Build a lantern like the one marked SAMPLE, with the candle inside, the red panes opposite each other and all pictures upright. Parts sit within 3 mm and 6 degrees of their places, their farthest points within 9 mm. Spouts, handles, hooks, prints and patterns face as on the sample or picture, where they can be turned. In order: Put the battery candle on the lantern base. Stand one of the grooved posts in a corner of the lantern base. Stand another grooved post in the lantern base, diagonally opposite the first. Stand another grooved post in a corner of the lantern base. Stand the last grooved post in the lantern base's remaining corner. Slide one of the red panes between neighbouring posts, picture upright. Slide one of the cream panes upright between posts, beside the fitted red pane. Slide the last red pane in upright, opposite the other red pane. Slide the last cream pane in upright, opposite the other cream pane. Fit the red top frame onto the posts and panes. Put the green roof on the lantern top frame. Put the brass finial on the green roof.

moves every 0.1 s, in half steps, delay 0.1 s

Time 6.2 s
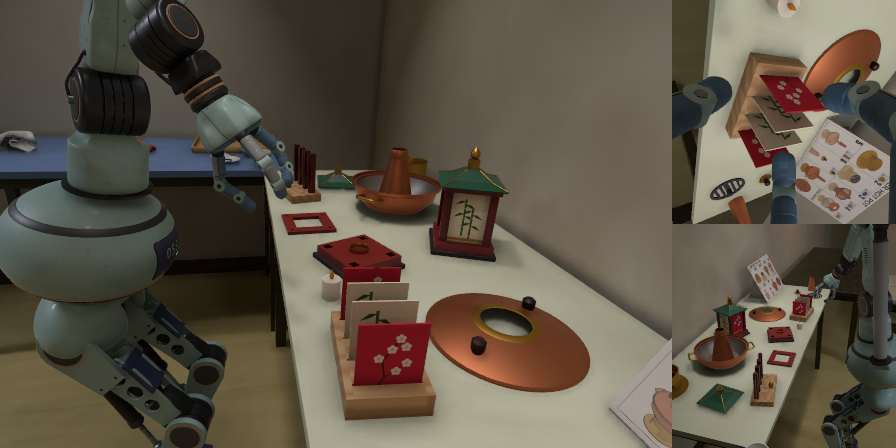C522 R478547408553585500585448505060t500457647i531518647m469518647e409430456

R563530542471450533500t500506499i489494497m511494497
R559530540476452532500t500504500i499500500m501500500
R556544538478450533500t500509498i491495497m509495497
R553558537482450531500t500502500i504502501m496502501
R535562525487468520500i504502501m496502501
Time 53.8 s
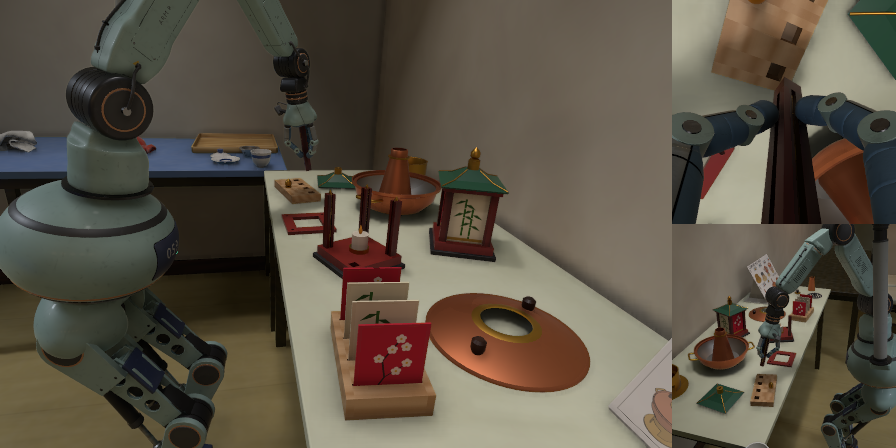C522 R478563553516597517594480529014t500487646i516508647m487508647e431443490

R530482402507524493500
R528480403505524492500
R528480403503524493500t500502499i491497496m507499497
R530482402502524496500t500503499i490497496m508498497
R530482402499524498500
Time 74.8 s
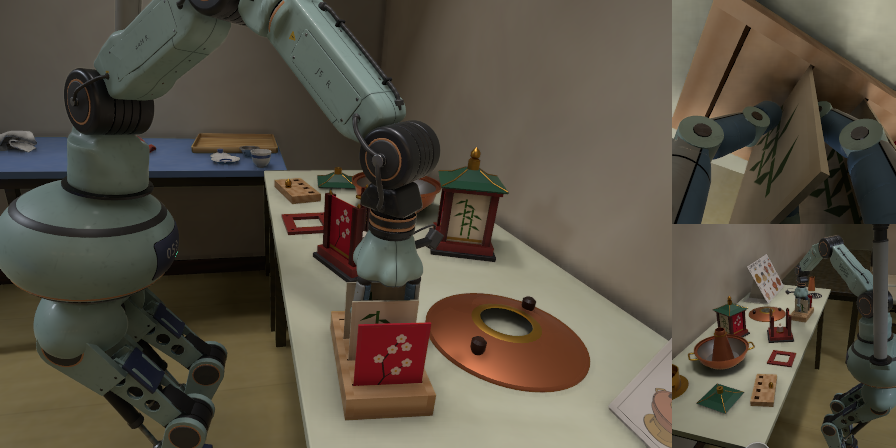C522 R519587380498600505514505401004t500489648i507505648m490506646e462475418

Ri492494494m509494496
hold
Rt500508496
Rm506495496
Ri493494495
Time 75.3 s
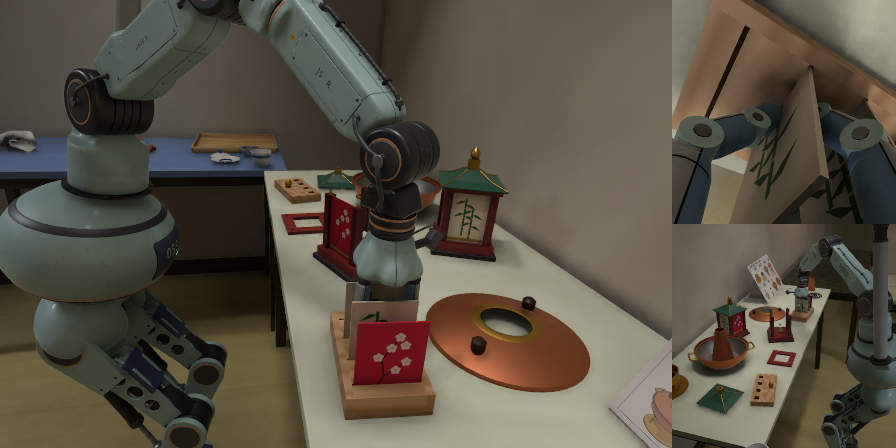C522 R519587380498600505514505401001t500491647i506505647m493505646e462475418

R500488500
R500466500
R500442507499500498500
R499422517497498495500
R500422540492492488500
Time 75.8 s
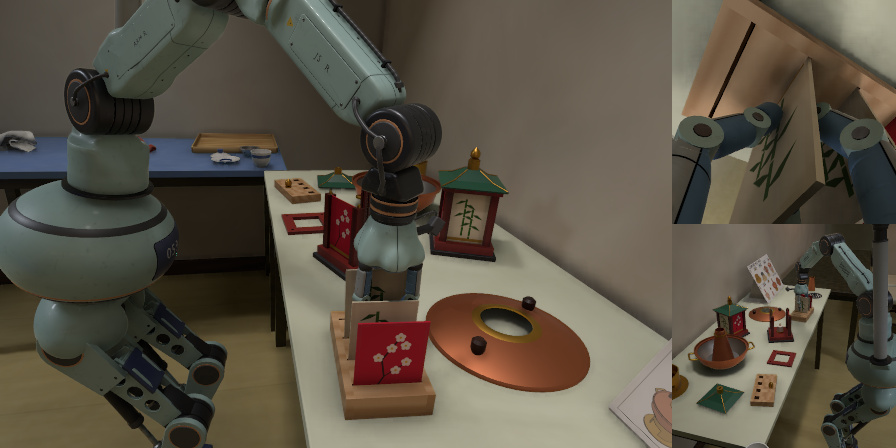C522 R520580380499600505514505401001t500491647i506505646m493505646e460470420

R501438568489486479500
R502450584488482477500
R504456590489482479500
R504460590492482481500
R504460590497482488500
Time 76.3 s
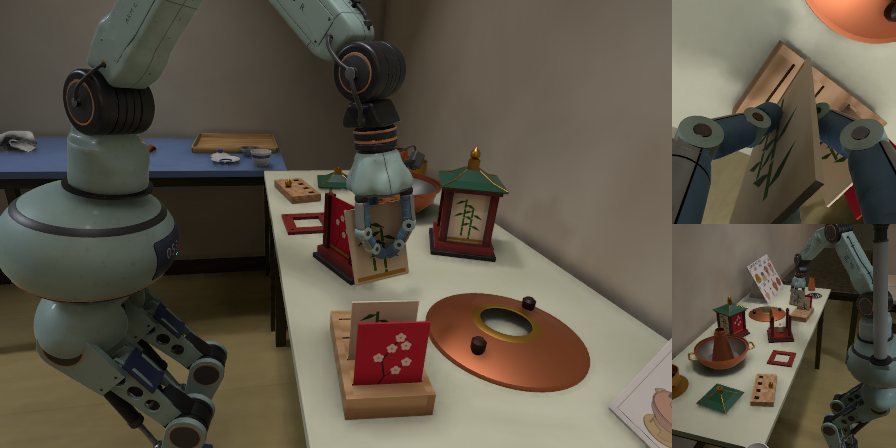C522 R521563398517598496527491404001t500491647i506505646m493505646e448451436

R505458589500482496500
R507458591502480503500
R507458591505480511500
R507458588506480517500
R507460588508480523500
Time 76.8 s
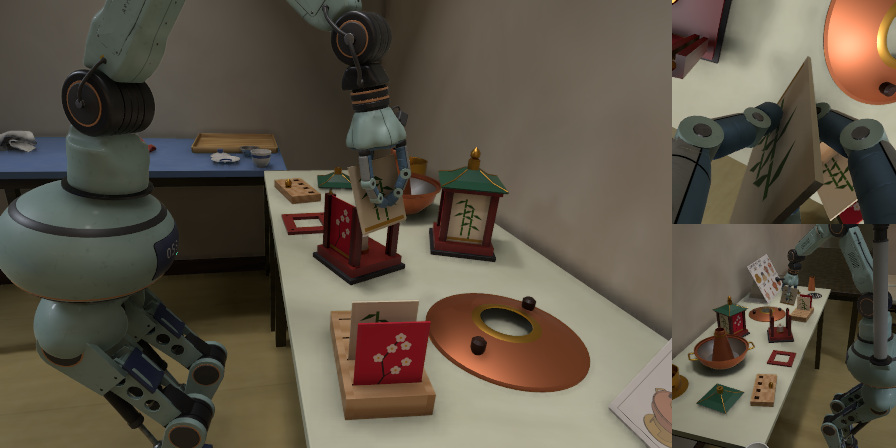C522 R522551423520598499544490411001t500491647i506505646m493505646e440443448

R508462590507480529500
R508480576506484527500
R507512551503490519500
R503526527503494512500
hold
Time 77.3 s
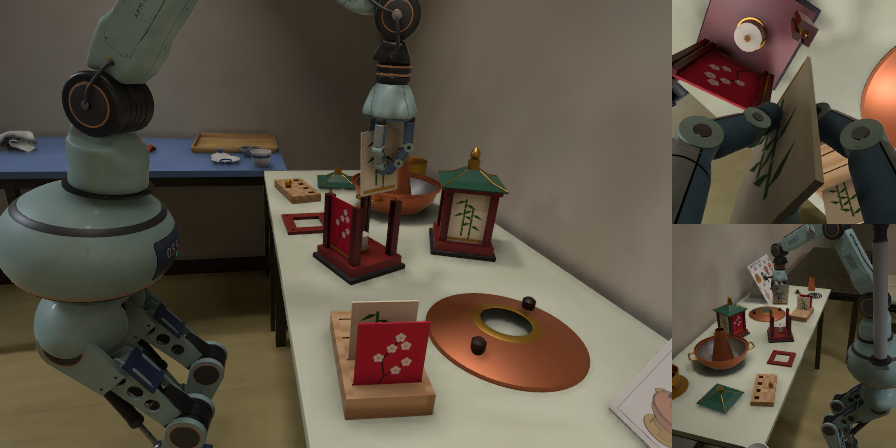C522 R523545444498600504557505418001t500491647i506505646m493505646e446446453

R501502502
R500500500
hold
R502506499
R503512498499500503500
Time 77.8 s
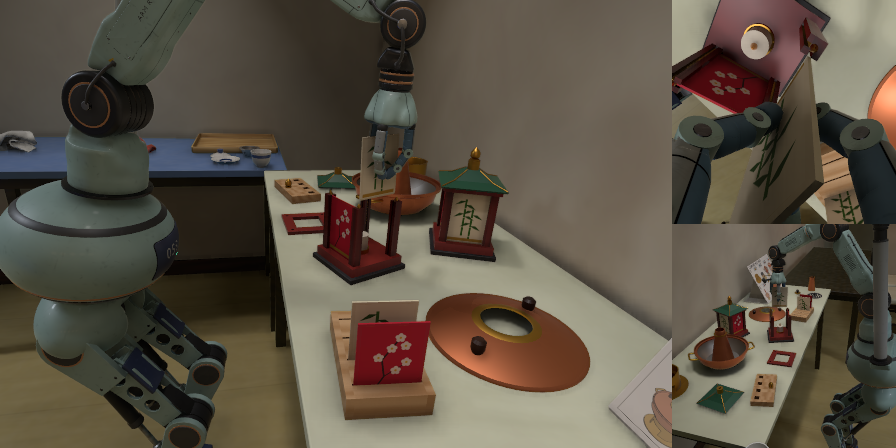C522 R523547446495600505558507419001t500491647i506505646m493505646e448448453

R503516498
R502516499499502503500
R500514500
R500514500500500500500
R500510500
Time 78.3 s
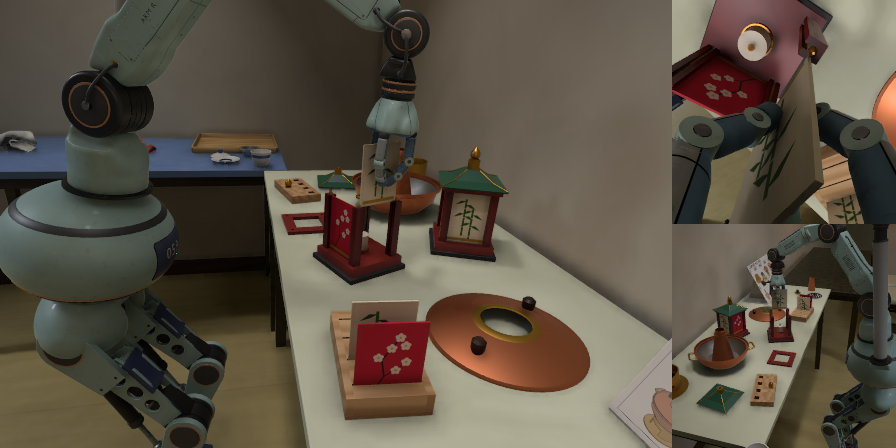C522 R524551445493600505558508419001t500491647i506505646m493505646e451450453

R500504500
hold
hold
R500520500
R500540500
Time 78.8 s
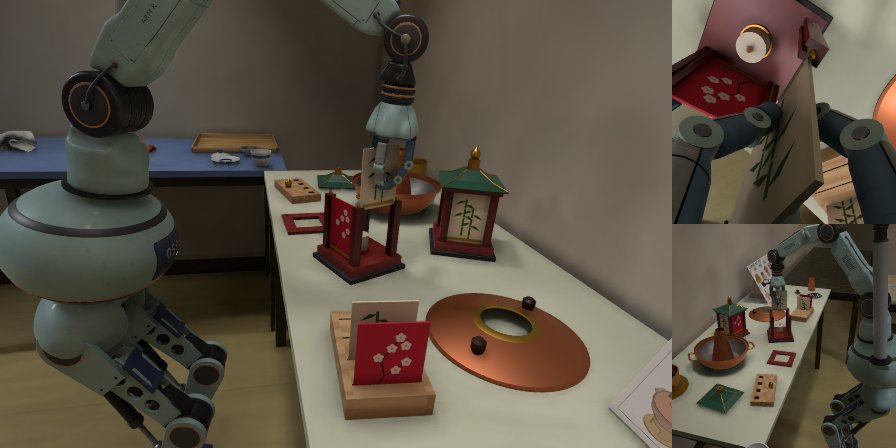C522 R524552446493600505558508419001t500491647i506505646m493505646e451450453

R500554500
R500564500
R500568500
R500566500
R500562500
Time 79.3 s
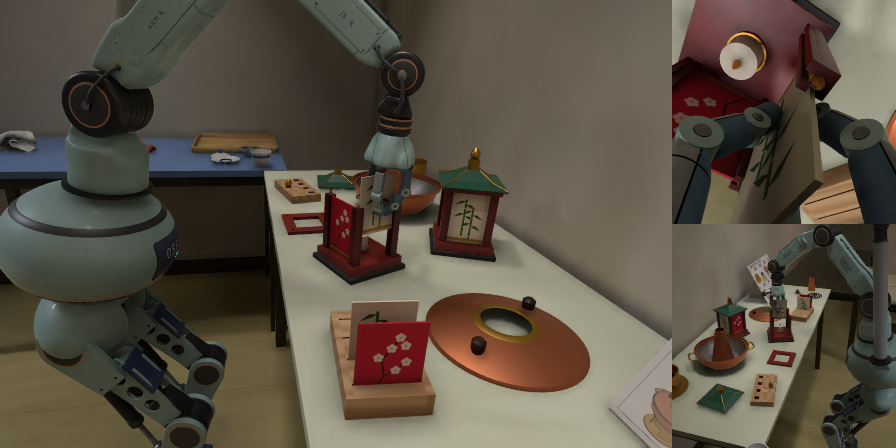C522 R524568446493600505558508419001t500491647i506505646m493505646e457455452

R500556500
R499542498
R499528498
R500512500
hold
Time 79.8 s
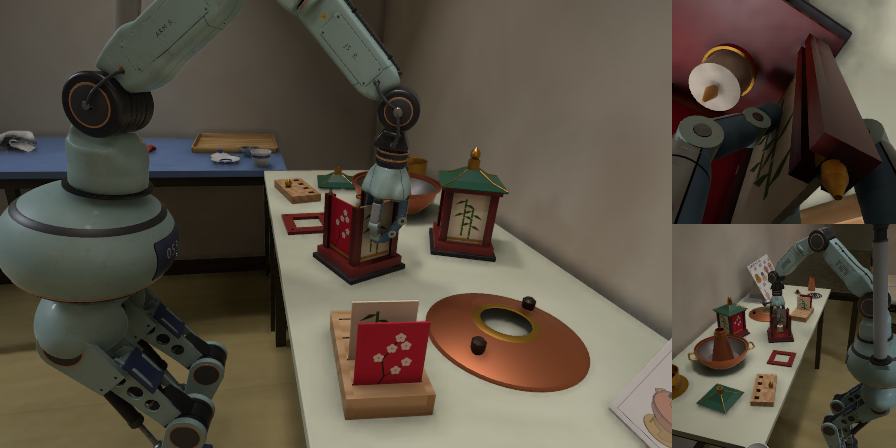C522 R524580445493600505558508419001t500491647i506505646m493505646e463461451

R500502500
hold
Rt500506497i495496496m505496497
Rt500502499i498499499m502499499
Rt500499500i501500500m499501500
Rt500497500i503501500m497501500
Rt500495500i504502500m495502500
Rt500492500i509504500m492503501
hold
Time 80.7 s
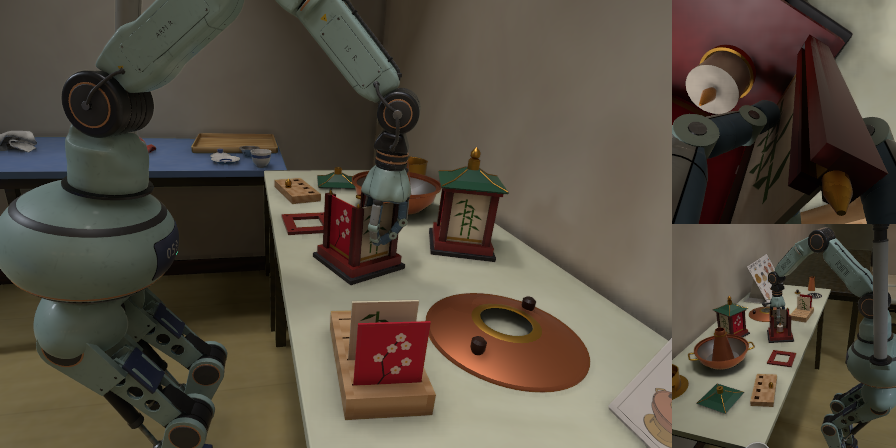C522 R524581446493600505558508419006t500487647i509506646m491507646e463462451

Rt500497499i505502500
hold
hold
hold
hold
R500476500m499500500
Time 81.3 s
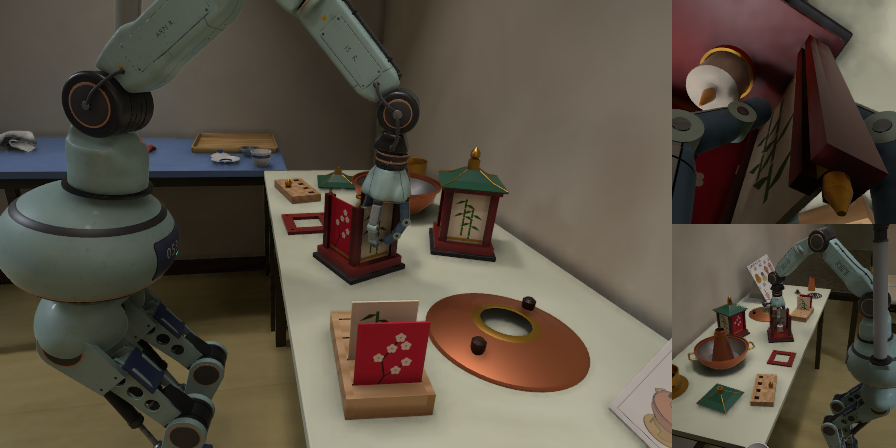C522 R524581446493600505558508419019t500482646i515509646m485509647e463461451

R500448500
R500422500
R498408497500498500500
R497412481498484494500
R497426462499466487500
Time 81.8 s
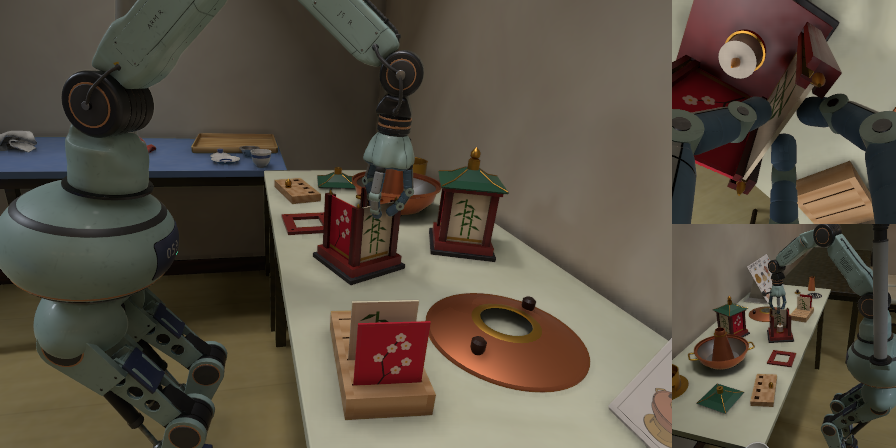C522 R524563445494600505560507420020t500482646i515509646m484509647e456454452

R494458442495450482500
R494488428490438478500
R495502422487432480500
R494502421484432482500
R494500421479430485500
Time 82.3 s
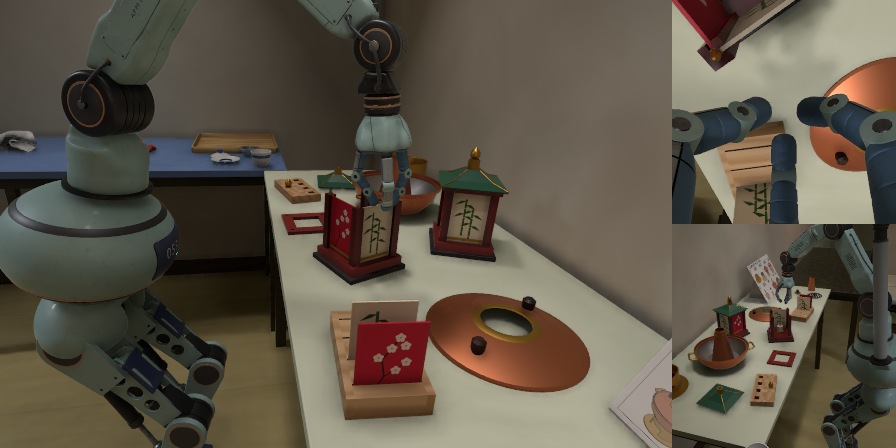C522 R523556427511599500592489462020t500482646i515509646m484509647e446447448

R492502422476430489500
R494502421477432494500
R494502418475430497500
R494502418475430502500
R494502421476432506500
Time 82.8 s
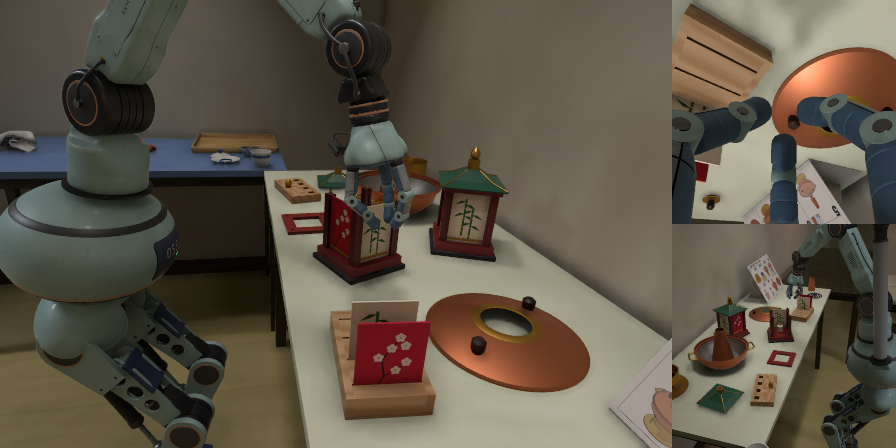C522 R521556404522597491593482531020t500482646i515509646m484509647e443445443

R496502420479432511500
R496502417481430515500
R497502418483430518500
R496502420487430520500
R496502420491430523500
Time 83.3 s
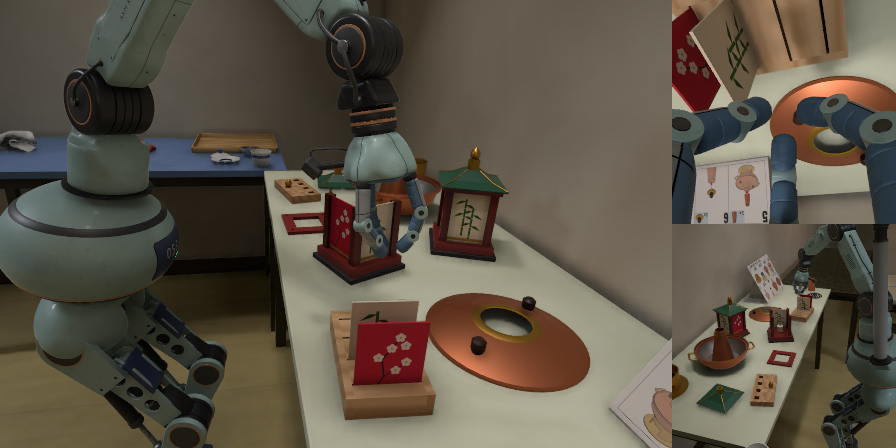C522 R520557381517598488555501584020t500482646i515509646m484509647e447451433

R497502421495432522500
R497504418500430522500
R498510423502434522500
R498528442504450517500
R498540468503470508500
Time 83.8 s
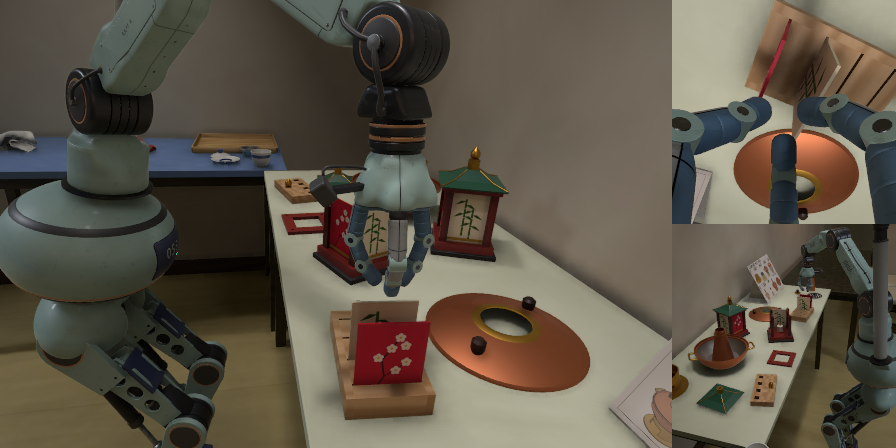C522 R518559360502600494494506600020t500482646i515509646m484509647e454465418

R499528487
hold
R500500500500500500500
hold
hold
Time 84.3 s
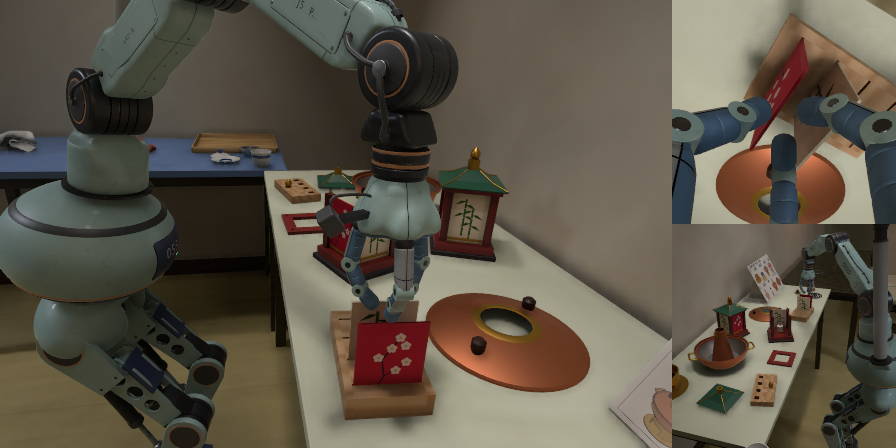C522 R518564357500600496484504599020t500482646i515509646m484509647e456471413

R503526501497502499500
R506554501494502499500
R503580501
R500590500
R500580500
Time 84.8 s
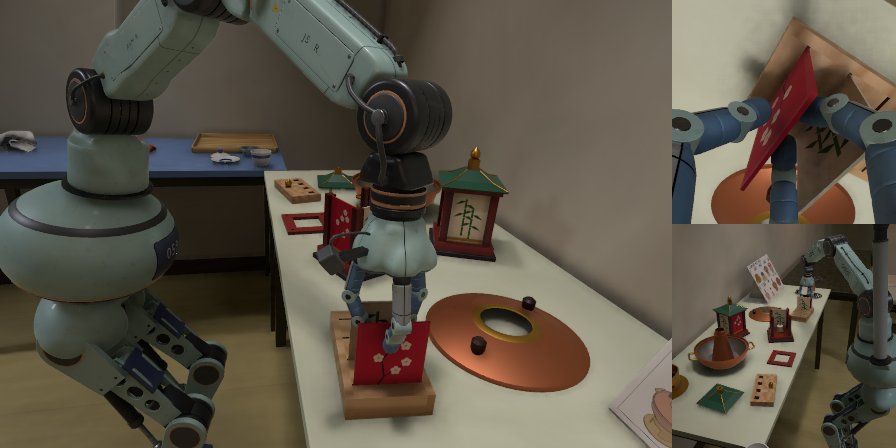C522 R518577357500600494485506599020t500482646i515509646m484509647e458475412

R502558499
R500530500
hold
hold
hold
Rt500504500i496497500m505497500
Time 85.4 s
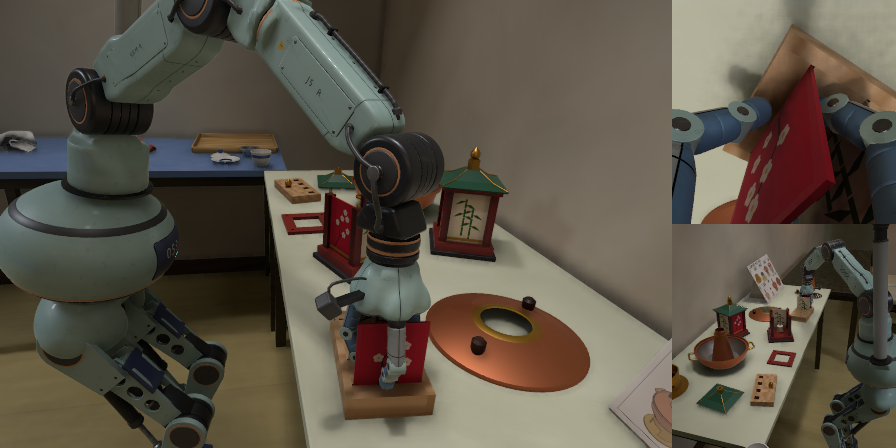C522 R519588357500600494485506599020t500482646i515509646m484509647e461481410

hold
hold
Rt500504501i496498500m505497500
Rt500504501i496498500m505497500
Rt500504500i496498500m505497500
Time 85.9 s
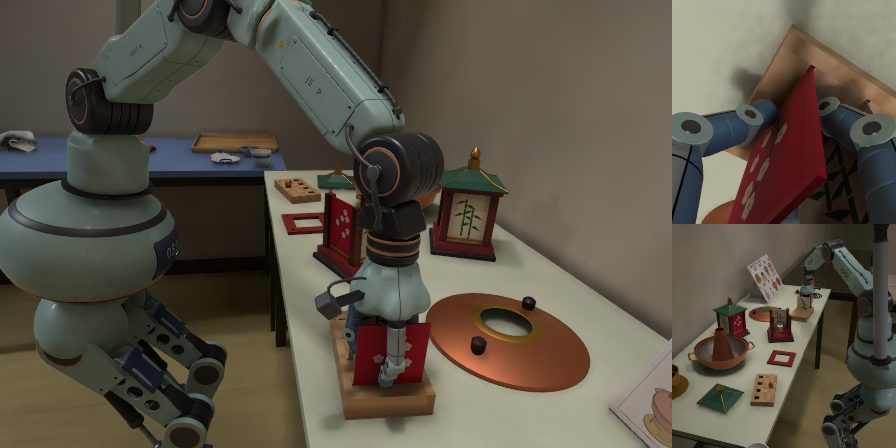C522 R519587357500600494485506599008t500487647i511506647m490506647e461481410

Rt500506500i496497500m501499500
Rt500501499i495497500m500500499
Ri495497500
Rt500505497i496497497m506496497
Rt500509496i493495494m510494495
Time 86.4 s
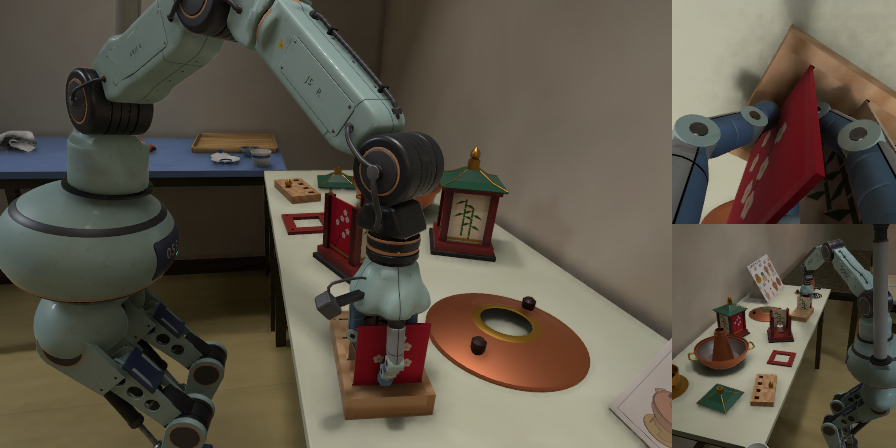C522 R518587357500600494485506599004t500489647i506505648m491506647e461481410

Rt500509496i493494494m511493495
Rm509494495
Rm508494496
hold
hold
R500476500
